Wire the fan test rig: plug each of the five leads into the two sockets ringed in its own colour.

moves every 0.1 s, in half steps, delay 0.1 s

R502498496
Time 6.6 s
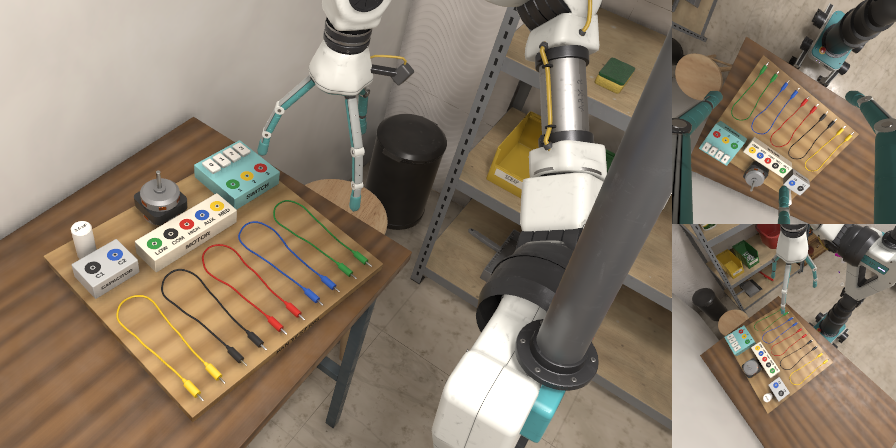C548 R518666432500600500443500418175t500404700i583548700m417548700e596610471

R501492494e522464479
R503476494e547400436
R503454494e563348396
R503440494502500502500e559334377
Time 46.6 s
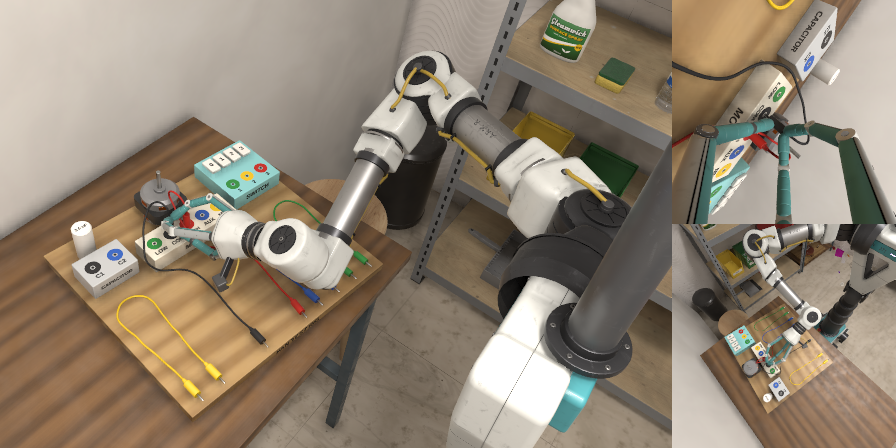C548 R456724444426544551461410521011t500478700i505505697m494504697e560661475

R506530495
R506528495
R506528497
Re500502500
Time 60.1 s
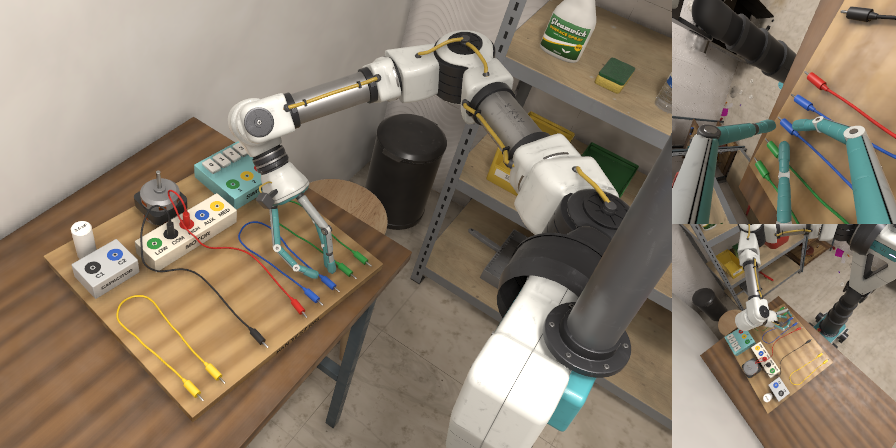C548 R524735434552571452449571549026t500481700i517510699m483510699e573652481

R502532496t500503500i499499500m501499500e492512497
R502530496t500504499i496497499m504497499
R500518496t500515495i482490493m518490493
Rt500502500i498499500m502499500
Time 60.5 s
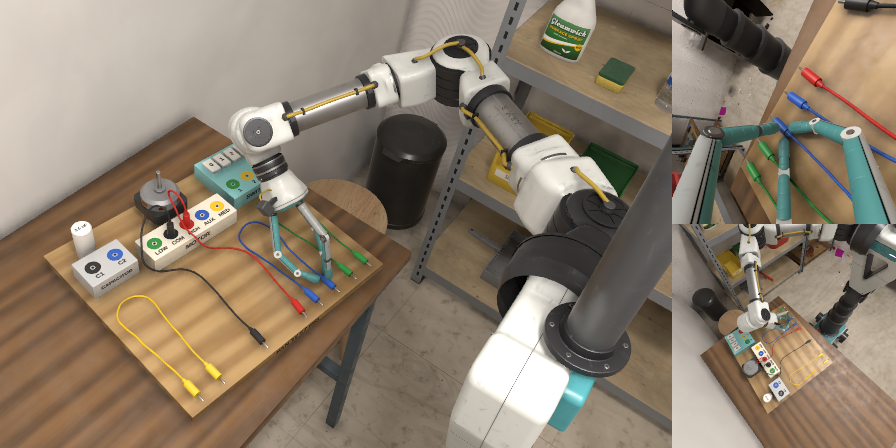C548 R524740434552571452448571548006t500489698i508504697m492504696e571654480

R502502498t500495502i505504503m494504503
Rt500495502i506505503m493505503
Rt500496501i506506503m494506503
Rt500492500i484492493m516492493
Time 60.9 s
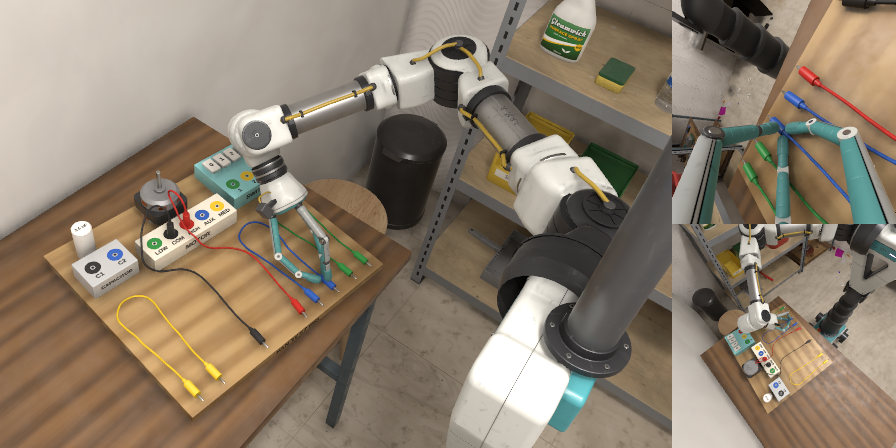C548 R524740434552571452448571548010t500485700i509504697m491504697e571654480

Ri480491491m520491491
Rt500497499
Ri483498493m517498493
Rt500501500m517500494
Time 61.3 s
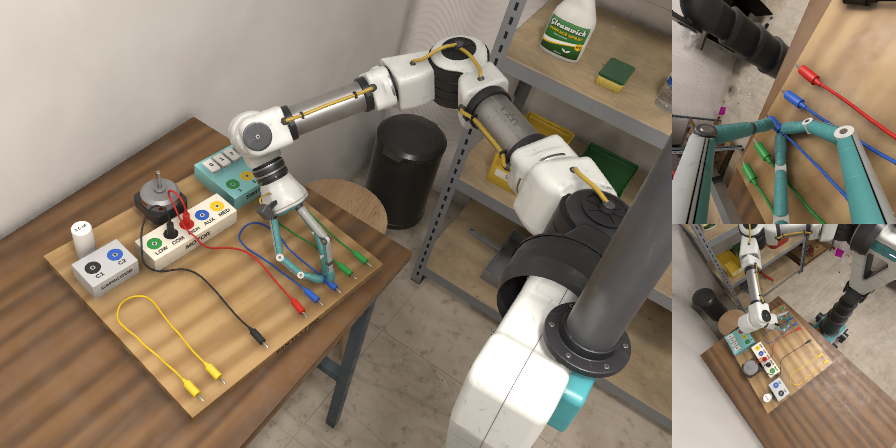C548 R525741434552571452448571548011t500479699i507498696m493498696e572654480

Ri483499494
Rm517499494
hold
hold
R500498498
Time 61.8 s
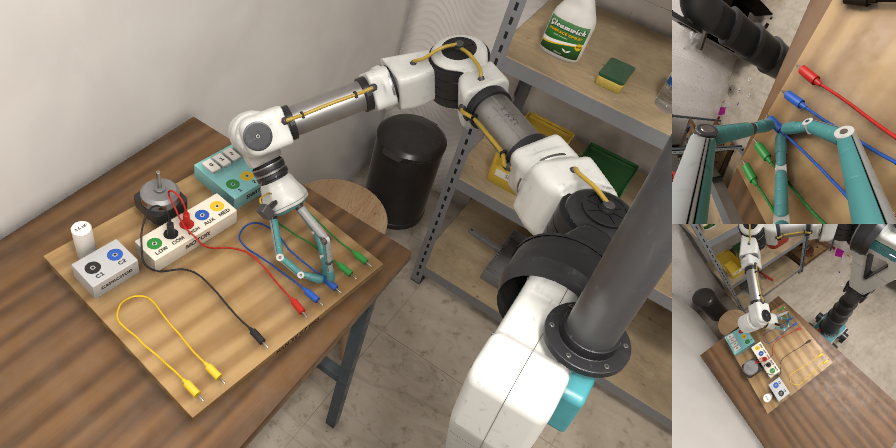C548 R525741434552571452448571548011t500479699i507499696m493499696e572654480

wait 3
R496472498502502502500
R490446501509502507500
R482422504522506516500
R474416505537510526500
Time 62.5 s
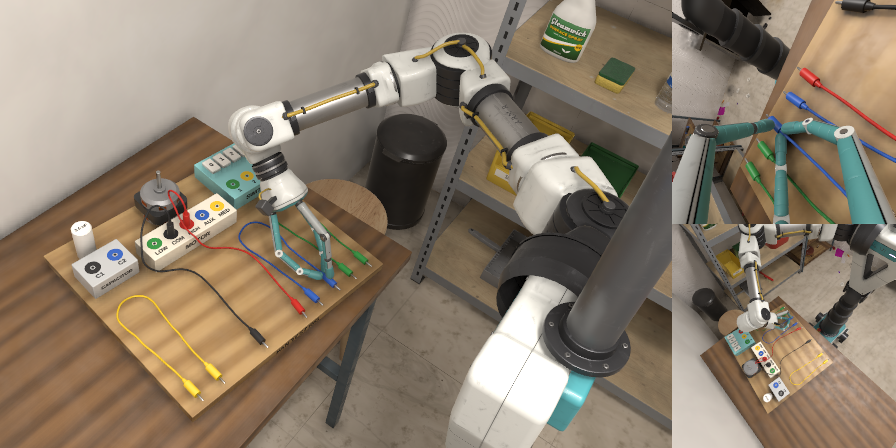C548 R523734435548575455446566552011t500479699i507499696m493499696e574650481

R465416508546512531500
R457422509550512535500e530426501
R449428512550512535500e520434496
R445434512550514535500e513436492
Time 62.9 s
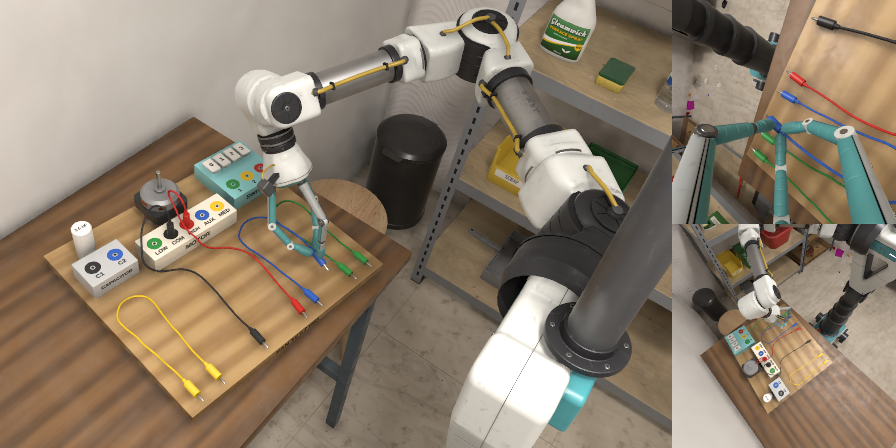C548 R516723438531591474441540570011t500479699i507499696m493499696e579637482

R441438513550514537500
R439446515550512537500
R438452517550512535500
R434458518550512535500
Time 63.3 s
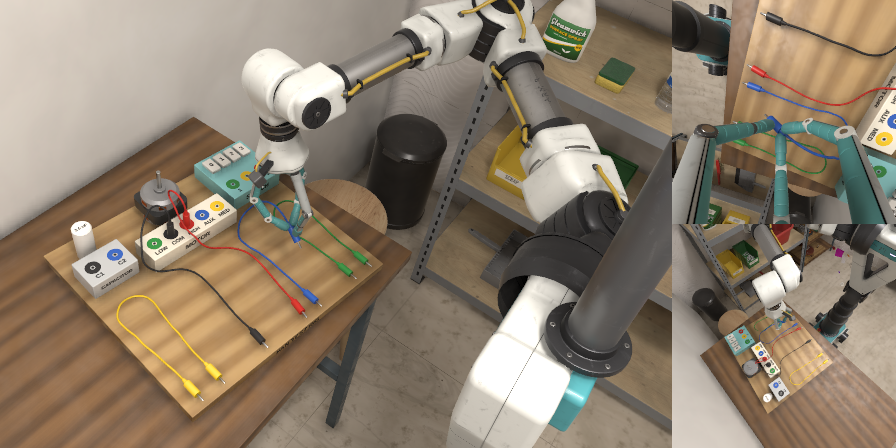C548 R504713443510600502442504581011t500479699i507499696m493499696e578627479

R430462518550514535500
R428468518550512537500
R428476518550512537500e449484476
R426484518550512537500e441490472
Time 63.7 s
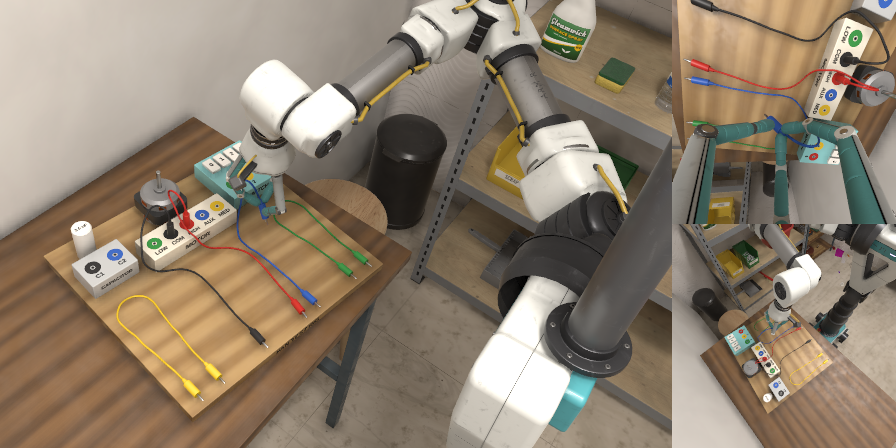C548 R490707449491594533452467581011t500479699i507499696m493499696e570623475

R424496521550512537500e428498466
R422508521548512535500e422516467
R424532523542510530500e420534467
R428554522531508523500
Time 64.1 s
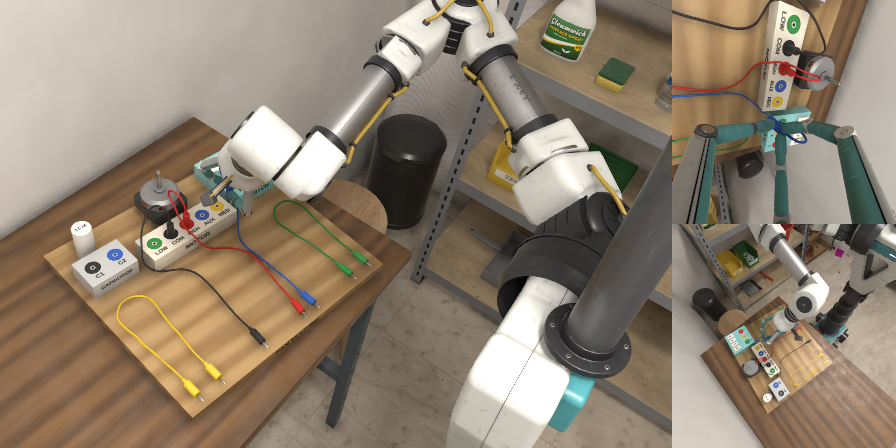C548 R475706455476577560468436570011t500479699i507499696m493499696e556624469

R447566516518504514500
R469566510509500507500
R488546503
hold
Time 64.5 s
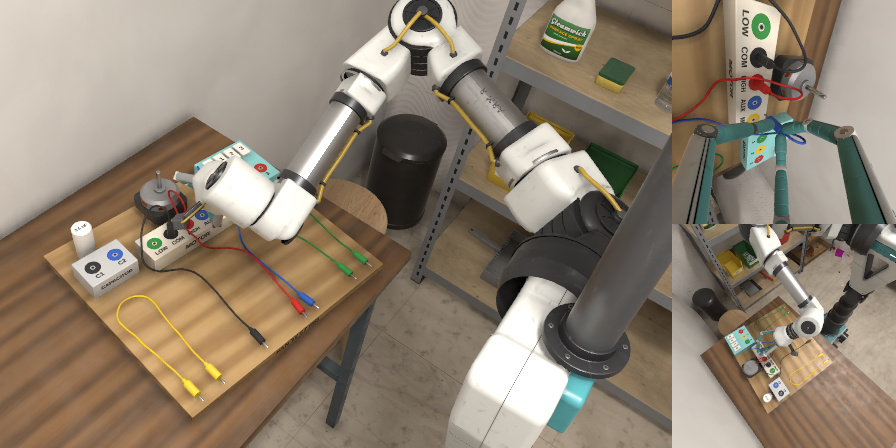C548 R466717459472568568475426563011t500479699i507499696m493499696e548633467

hold
hold
hold
R503508494
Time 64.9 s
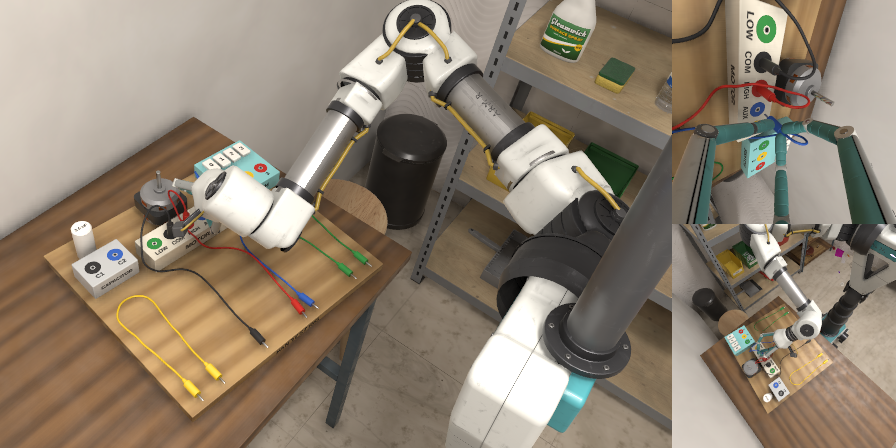C548 R466718459472568568475426563011t500479699i507499696m493499696e548634467

R503516492500500498500e494506497
R503518492
R501514494
R501512494
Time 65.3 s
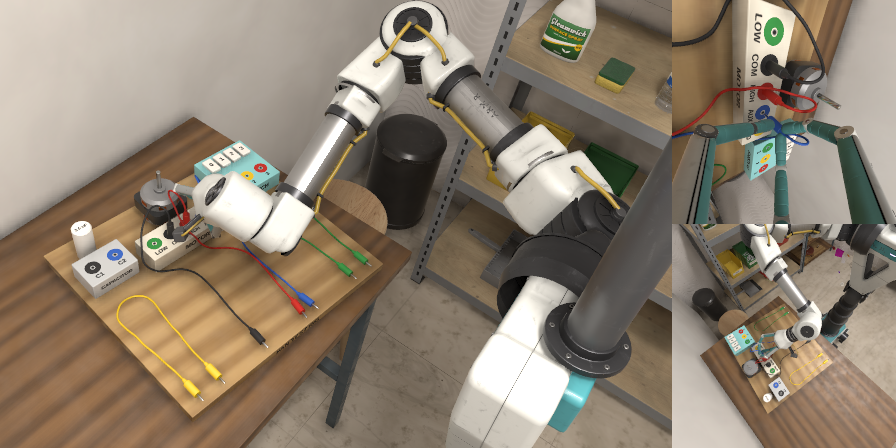C548 R466721458472568568474427563011t500479699i507499696m493499696e547635466

R501514494
R503516494
R503520492
R505524493
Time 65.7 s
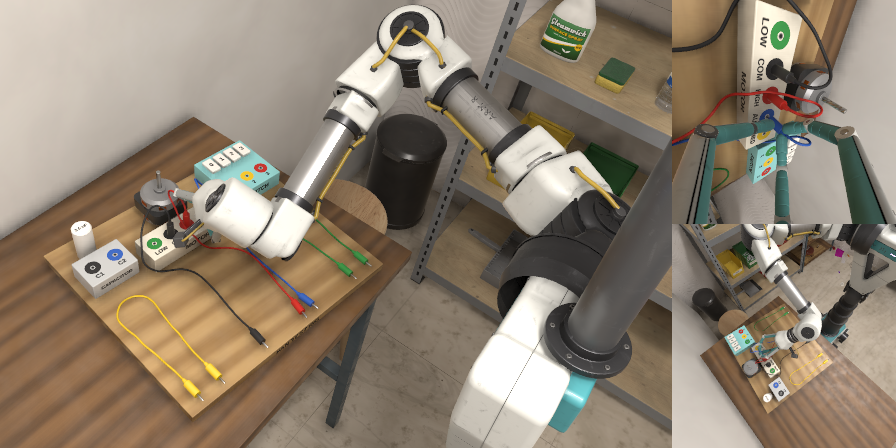C548 R466724458472568568475426563011t500479699i507501696m493502696e546636466

R503528494
R503528494
R505530493
R506530495i483491493m517490493
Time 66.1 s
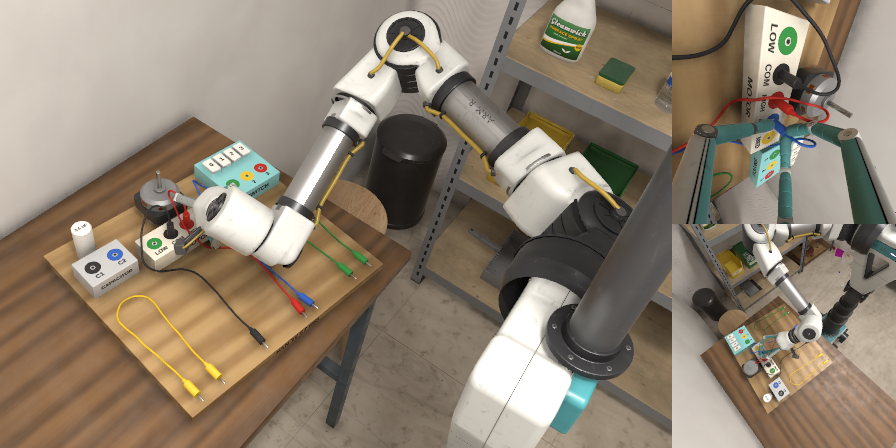C548 R467726456471567569475426562015t500479699i507507697m493508697e545639465

R504528500i483490493m517489493
R502518502m514490495e500500500
R502510504
R501500506
